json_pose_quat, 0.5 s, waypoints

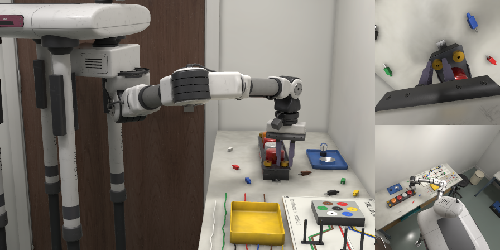R 708 85 914, 0 -1 -100, -100 -3 0, 24. Base. Camera 906 -1405 1389, -31 92 -24, 95 32 0
{"arm": {"position": [0.708, 0.085, 0.914], "rotation": [0.004, 0.719, -0.695, 0.003], "gripper": 0.024}, "base": [0.000, 0.000, 0.000]}

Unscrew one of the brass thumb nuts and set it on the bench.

{"arm": {"position": [0.710, 0.084, 0.914], "rotation": [0.005, 0.983, -0.184, -0.001], "gripper": 0.000}}
